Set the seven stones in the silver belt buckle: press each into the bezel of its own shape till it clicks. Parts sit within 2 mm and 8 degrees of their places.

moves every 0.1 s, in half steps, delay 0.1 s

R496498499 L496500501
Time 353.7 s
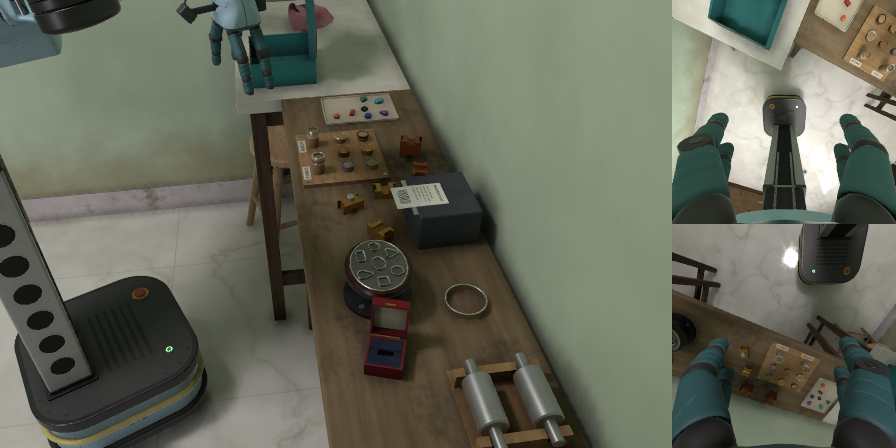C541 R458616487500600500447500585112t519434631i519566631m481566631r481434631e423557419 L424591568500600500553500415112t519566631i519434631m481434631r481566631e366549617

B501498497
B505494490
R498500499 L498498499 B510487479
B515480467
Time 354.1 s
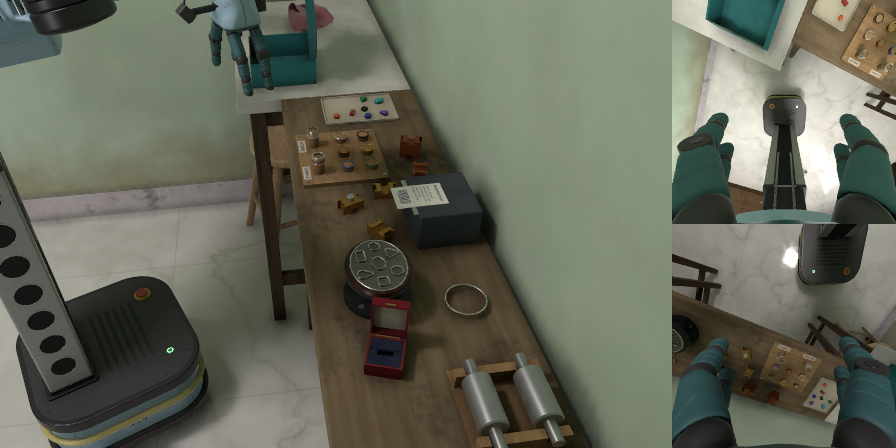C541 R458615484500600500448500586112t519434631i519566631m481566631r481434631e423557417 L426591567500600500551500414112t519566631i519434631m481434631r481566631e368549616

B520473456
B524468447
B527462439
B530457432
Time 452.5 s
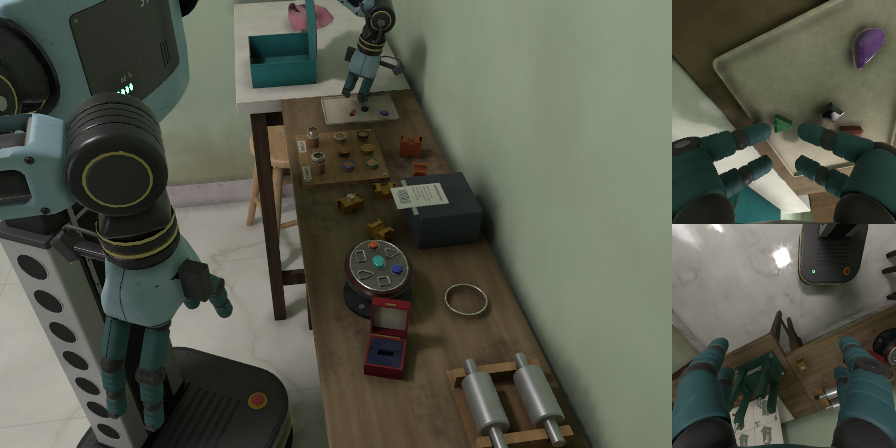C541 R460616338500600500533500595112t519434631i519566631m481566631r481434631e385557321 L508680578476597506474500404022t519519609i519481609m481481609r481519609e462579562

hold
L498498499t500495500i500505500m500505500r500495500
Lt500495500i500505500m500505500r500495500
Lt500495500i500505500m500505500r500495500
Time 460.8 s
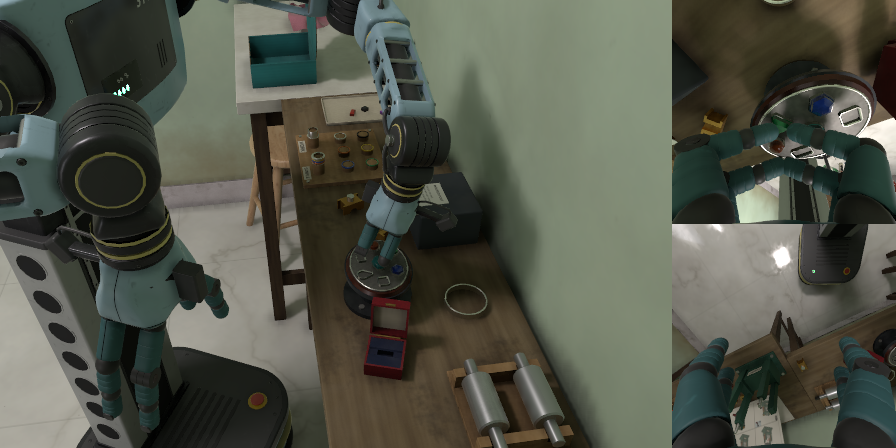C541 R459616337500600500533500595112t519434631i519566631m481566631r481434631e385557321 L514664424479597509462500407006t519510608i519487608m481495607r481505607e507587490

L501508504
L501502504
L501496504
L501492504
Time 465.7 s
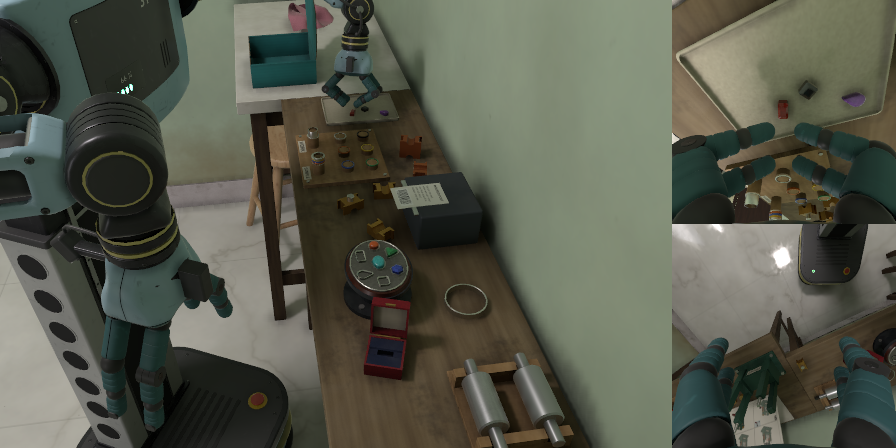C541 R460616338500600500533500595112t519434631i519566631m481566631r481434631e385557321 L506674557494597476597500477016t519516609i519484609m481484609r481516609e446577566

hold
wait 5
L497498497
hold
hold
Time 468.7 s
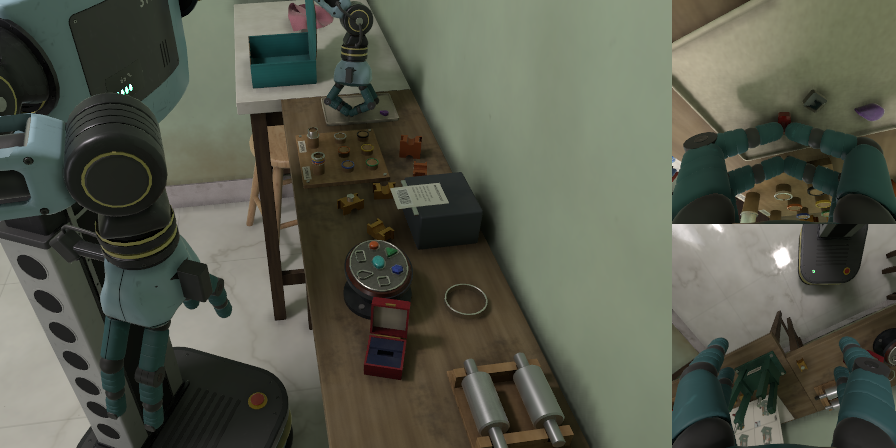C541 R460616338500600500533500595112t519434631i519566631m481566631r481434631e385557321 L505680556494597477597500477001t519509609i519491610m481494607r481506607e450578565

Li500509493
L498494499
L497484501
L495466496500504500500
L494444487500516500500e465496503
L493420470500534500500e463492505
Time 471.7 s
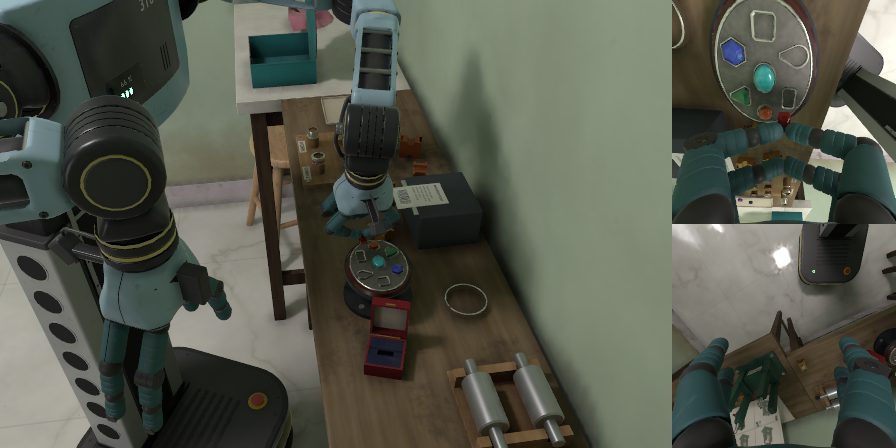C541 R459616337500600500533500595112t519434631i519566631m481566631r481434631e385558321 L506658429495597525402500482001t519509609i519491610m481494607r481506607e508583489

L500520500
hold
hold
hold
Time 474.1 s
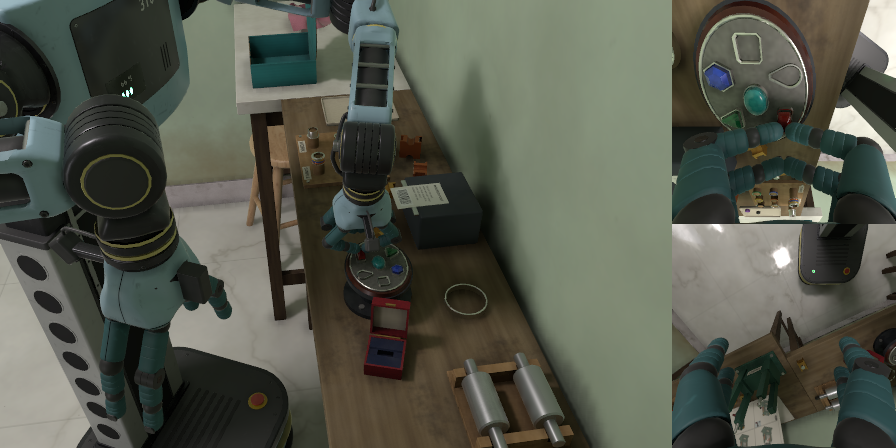C541 R460616337500600500533500595112t519434631i519566631m481566631r481434631e385558321 L506663427497597524401500487001t519509609i519491610m481494607r481506607e507586487

L499506504
L499506504
hold
hold
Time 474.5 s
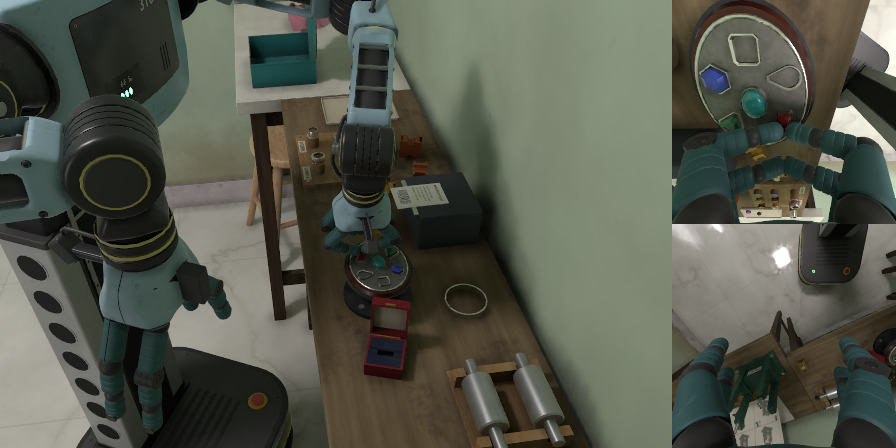C541 R459616337500600500533500595112t519434631i519566631m481566631r481434631e385558321 L506663427497597524401500487001t519509609i519491609m481494607r481506607e507586487

L499506504
L499510504
L499514504
L499518504
L499522504
L499522504
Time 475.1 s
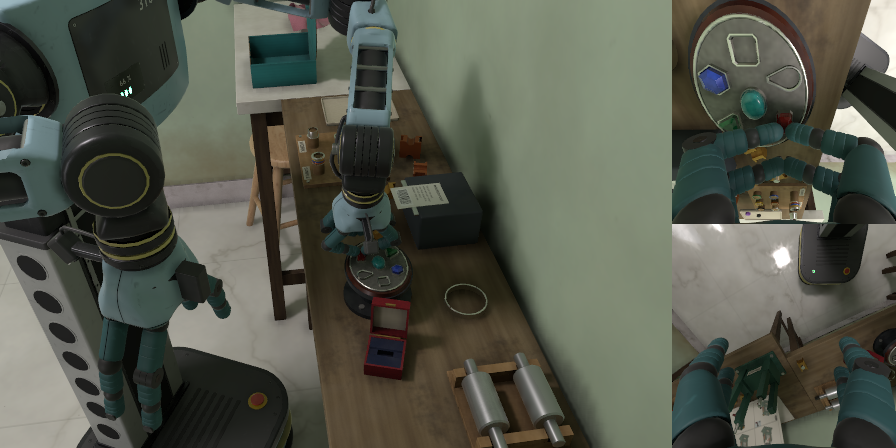C541 R459616337500600500533500595112t519434631i519566631m481566631r481434631e385558321 L506664427497597523401500487001t519509608i519491608m481494607r481506607e507587487

L499522504t500494497i500509495
hold
L499514502
L501506503
L501500503
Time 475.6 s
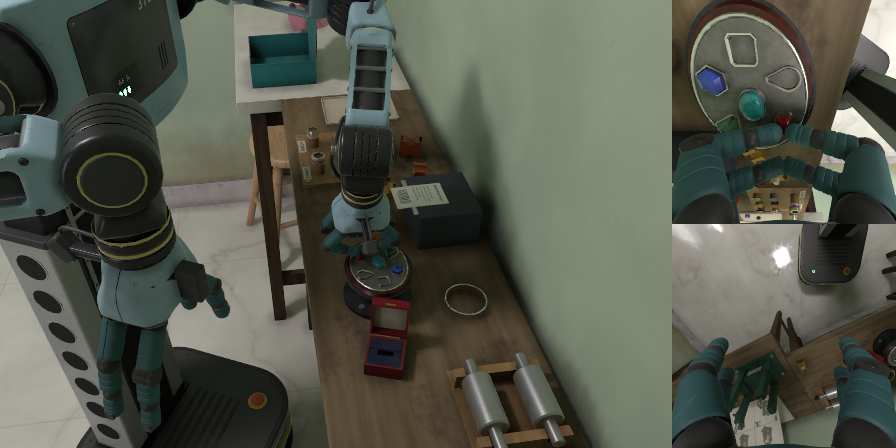C541 R459616337500600500532500595112t519434631i519566631m481566631r481434631e385558321 L506665427497597522401500487002t519508607i519491607m481494607r481506607e507587487

L499494502
L499492504
L499490504
hold
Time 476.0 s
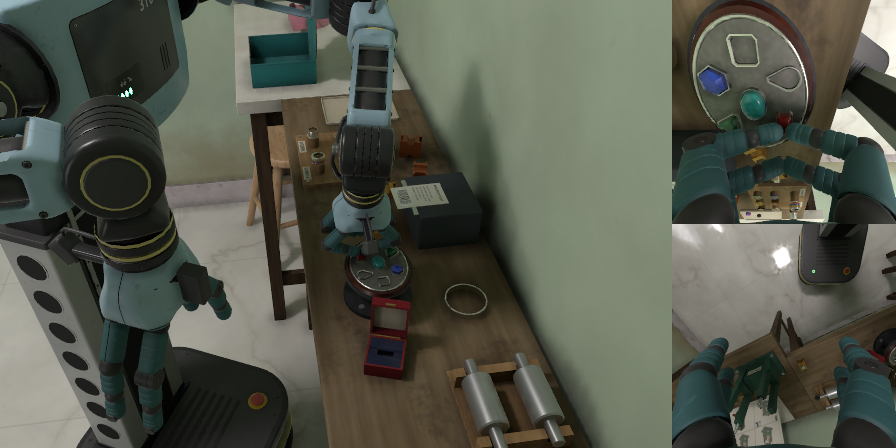C541 R460616337500600500533500595112t519434631i519566631m481566631r481434631e385558321 L506664427497597523401500488001t519509609i519491609m481494607r481506607e507587487

hold
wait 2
Lt500495496i500507495m500504497r500496497
Lt500498499i500502498m500501499r500499499
Lt500501500i500499500m500499500r500501500
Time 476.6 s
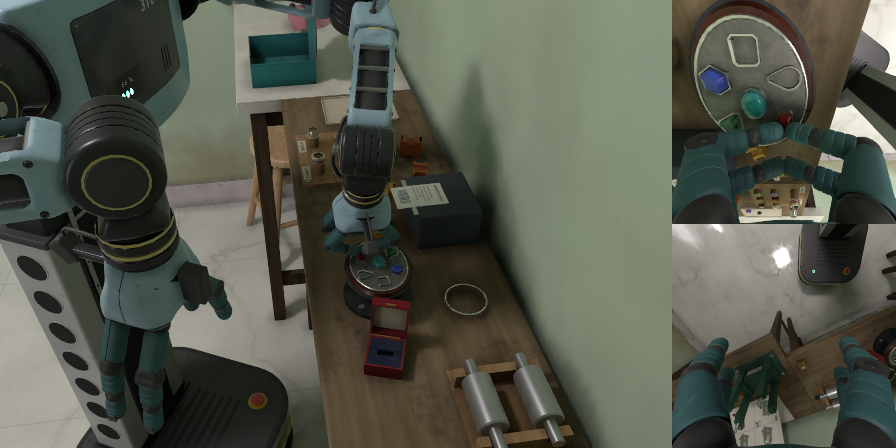C541 R460616337500600500533500595112t519434631i519566631m481566631r481434631e385558321 L506664427497597524401500488001t519509610i519492610m481494607r481506607e507586487

Lt500504500i500497500m500497500r500503500
Lt500506500i500494500m500495500r500505500
Lm500494501r500506501
Lm500494501r500506501
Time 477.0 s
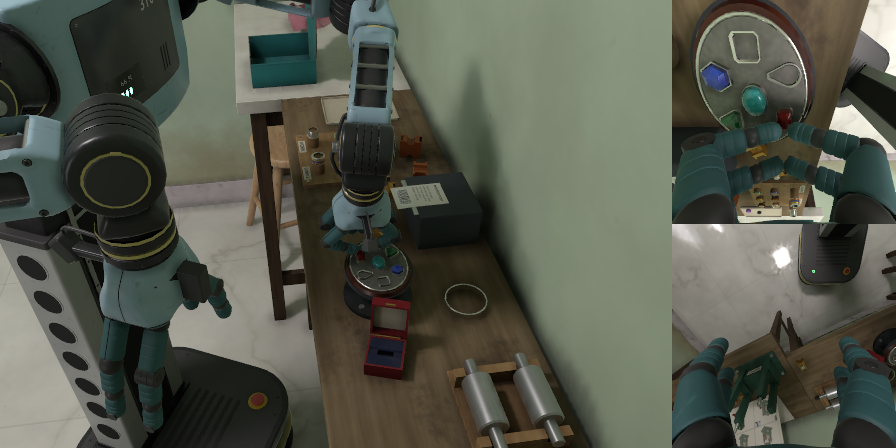C541 R459616337500600500532500595112t519434631i519566631m481566631r481434631e385558321 L506663427497597524401500487006t519512610i519489610m481492608r481508608e507586487

Lt500501499i500498499
hold
hold
hold
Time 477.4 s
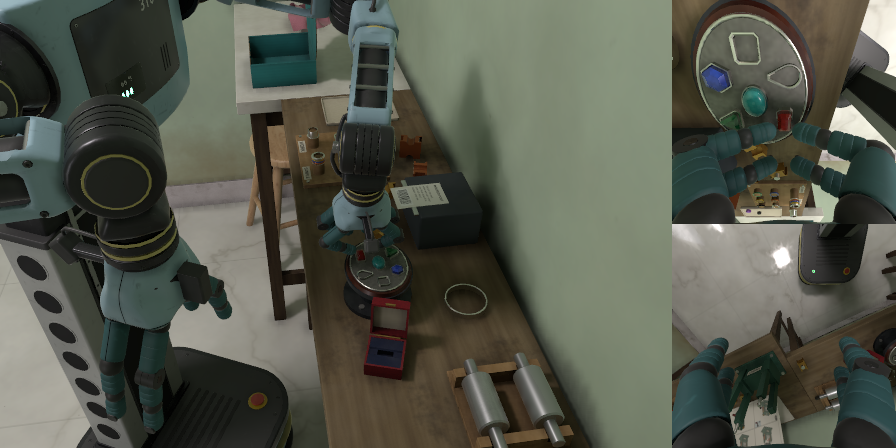C541 R460616337500600500533500595112t519434631i519566631m481566631r481434631e385558321 L506663427497597524401500487013t519515609i519485609m481486609r481514609e507586487

L499480504500498500500
L498462512500494500500t500503500i500497500m500497500r500503500
L505456548500478500500
L513464590500460500500
L522480631500442500500
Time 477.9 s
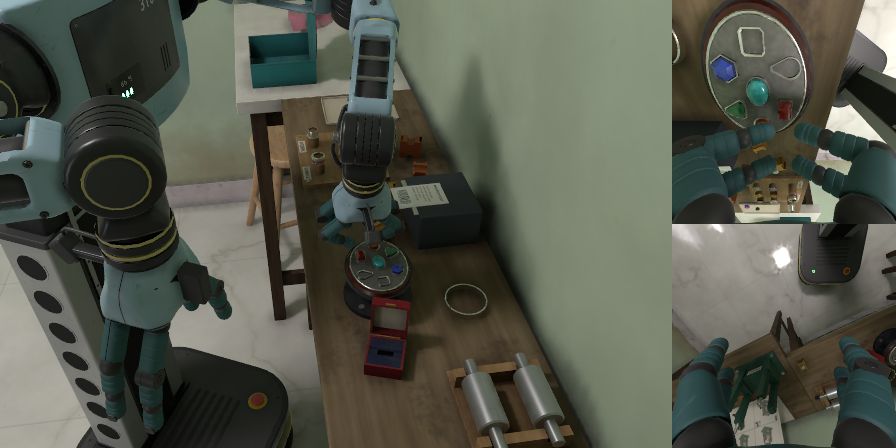C541 R460616337500600500533500595112t519434631i519566631m481566631r481434631e385558321 L506659429496597524401500484017t519517609i519484609m481484609r481516609e508584490

L526490658500432500500e488480654
L528496671500426500500
L527498675502424501500
L527500675502424501500
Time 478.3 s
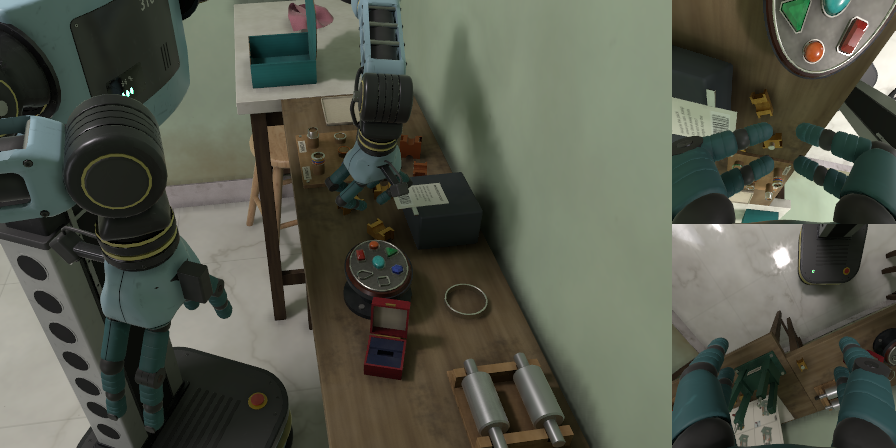C541 R460616337500600500533500595112t519434631i519566631m481566631r481434631e385558321 L510656451489597520412500453019t519518609i519482609m481483609r481517609e507581512

L527500675502424501500
L525500676502424501500
L520500679502424501500
L511500680502424501500e391488614
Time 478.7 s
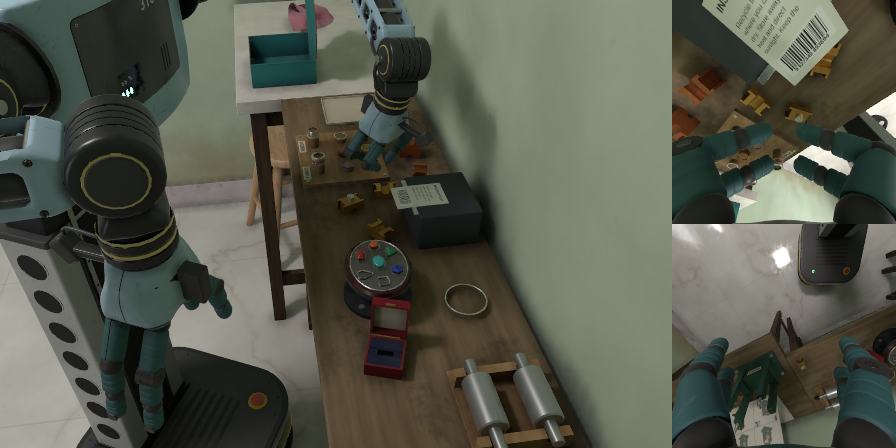C541 R460616337500600500533500595112t519434631i519566631m481566631r481434631e385558321 L514656478481597514439500421019t519518609i519482609m481483609r481517609e495580537

L502500682502424501500
L492500680502424501500
L484502680502424501500
L478502678502424501500
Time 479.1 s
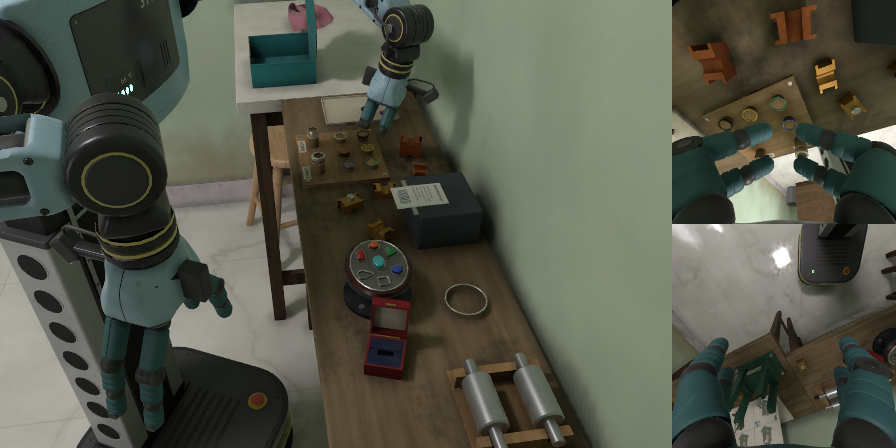C541 R460616338500600500533500595112t519434631i519566631m481566631r481434631e385558321 L516656505477597505476499403019t519518609i519482609m481483609r481517609e477578554

L475500679502424501500
L473500679502422501500
L474506677502422501500e410496523
L478530665502420501500e439502514
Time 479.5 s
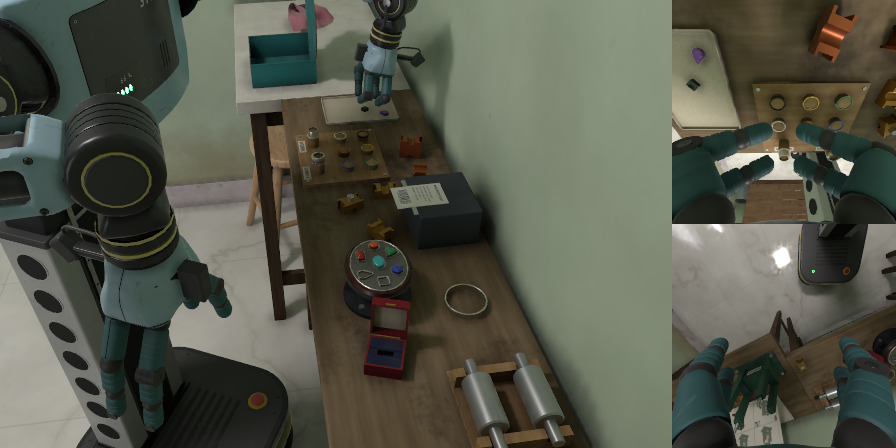C541 R460616338500600500533500595112t519434631i519566631m481566631r481434631e385558321 L513656533476597495517499402019t519518609i519482609m481483609r481517609e459577563

L483556648502422501500e469506505
L493578613502430501500
L498586577502444501500
L502576545503462499500
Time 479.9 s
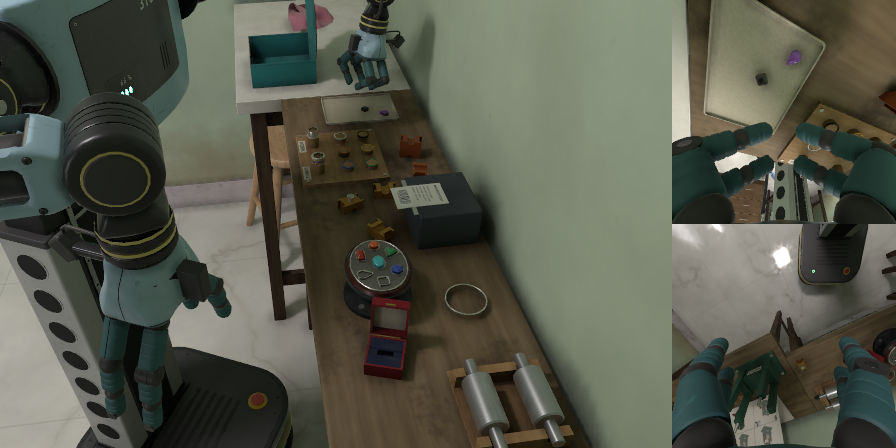C541 R459616338500600500533500595112t519434631i519566631m481566631r481434631e385558321 L510663557480597485557499418019t519518609i519482609m481483609r481517609e452577565

L500558525504478499500
L498534512
hold
L497506501
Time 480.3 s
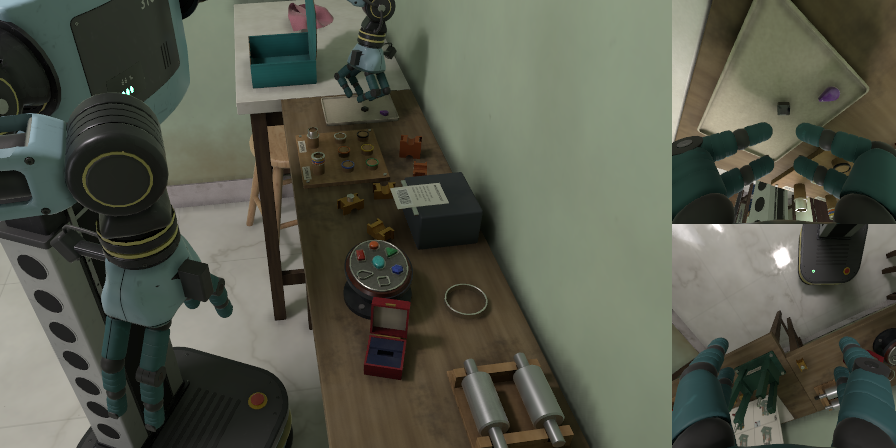C541 R460616338500600500533500595112t519434631i519566631m481566631r481434631e385558321 L510674563482597483570500428019t519518609i519482609m481483609r481517609e457578564

L498502499501500498500
hold
hold
hold
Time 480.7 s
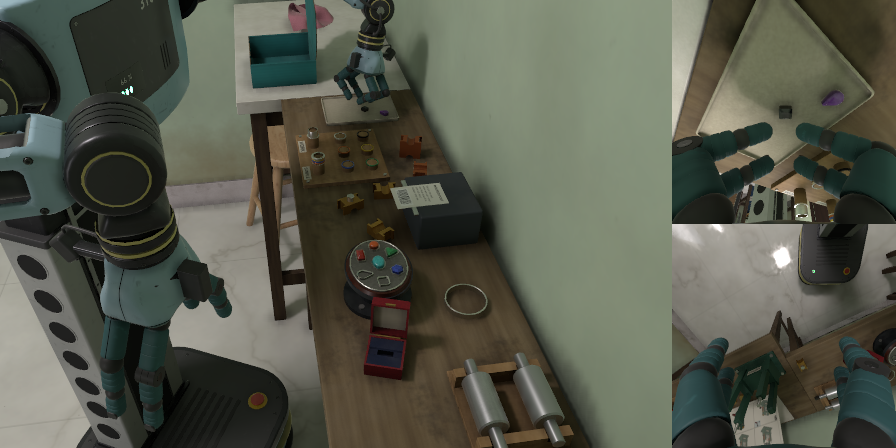C541 R460616338500600500533500595112t519434631i519566631m481566631r481434631e385558321 L510675563483597483570500429019t519518609i519482609m481483609r481517609e457578564

hold
hold
L499498497
hold
L497498497
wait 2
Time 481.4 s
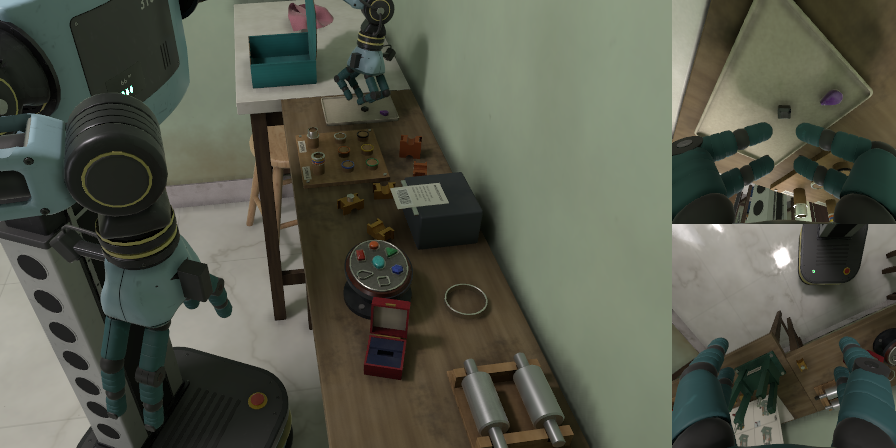C541 R460616338500600500533500595112t519434631i519566631m481566631r481434631e385558321 L510675562483597483570500429019t519518609i519482609m481483609r481517609e457578564

hold
hold
L498510499
L498520499
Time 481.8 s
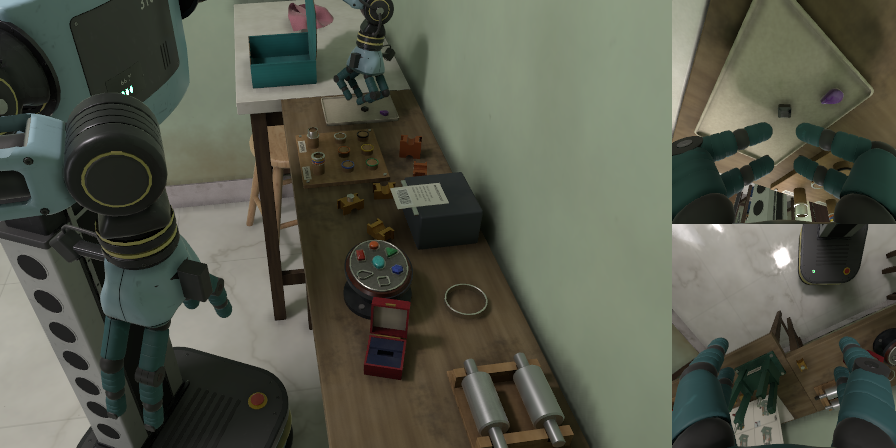C541 R460616338500600500533500595112t519434631i519566631m481566631r481434631e385558321 L510675562483597483570500429019t519518609i519482609m481483609r481517609e457578564

L497528501
L497528501
L497520501
hold
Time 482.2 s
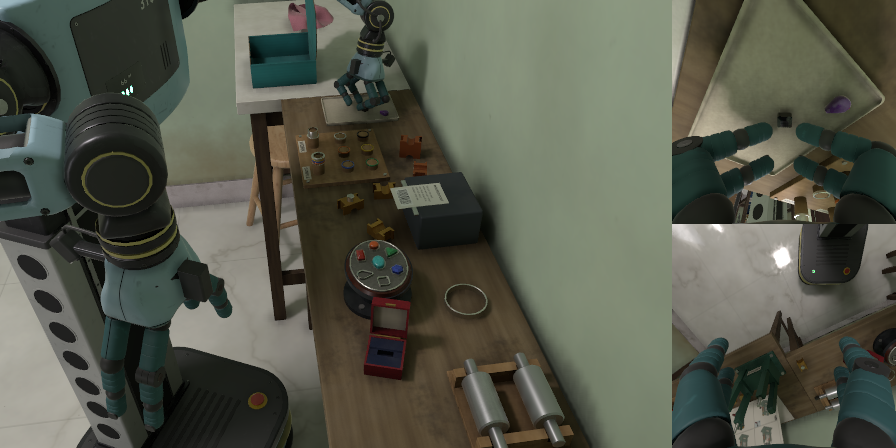C541 R460616338500600500533500595112t519434631i519566631m481566631r481434631e385558321 L510679563483597483570500429019t519518609i519482609m481483609r481517609e459579563

hold
Lt500495500i500505500m500505500r500495500
hold
Lt500495500i500505500
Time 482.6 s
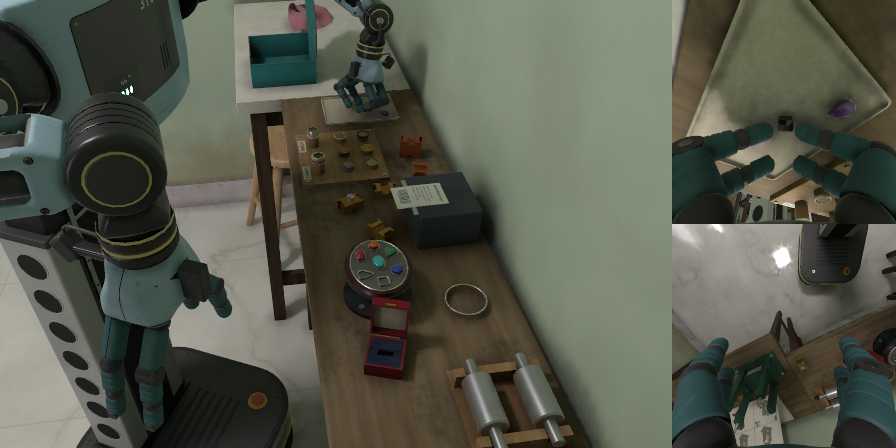C541 R460616338500600500533500595112t519434631i519566631m481566631r481434631e385558321 L510680563483597483570500429015t519516609i519484609m481484609r481516609e460579563

Lt500495500i500505500m500505500r500495500
Lt500495500i500505500m500505500r500495500
Lt500495500i500505500m500505500r500495500
Lt500495500i500505500m500505500r500495500
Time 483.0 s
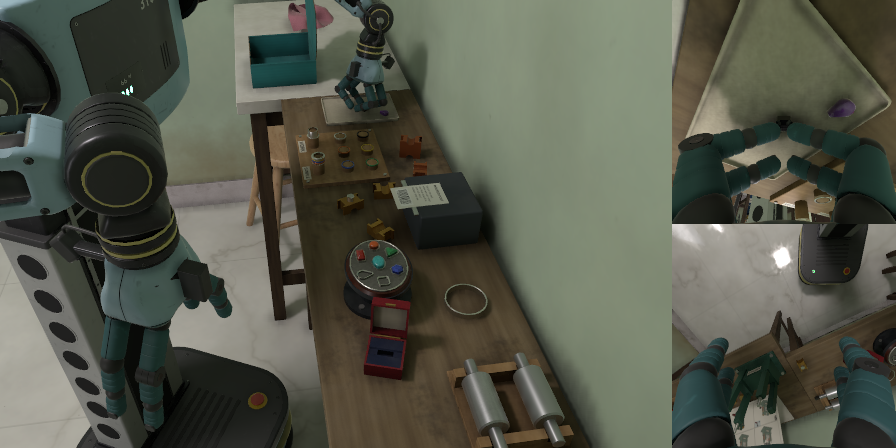C541 R460616338500600500533500595112t519434631i519566631m481566631r481434631e385558321 L510680563483597483570500429004t519510609i519489609m481490609r481510609e460579563

Lt500500499i500500499m500505500r500495500
Lt500498498i500503497m500501499r500499499
Lt500496496i500507495m500503497r500497497
Lt500494496i500509494m500506494r500494494
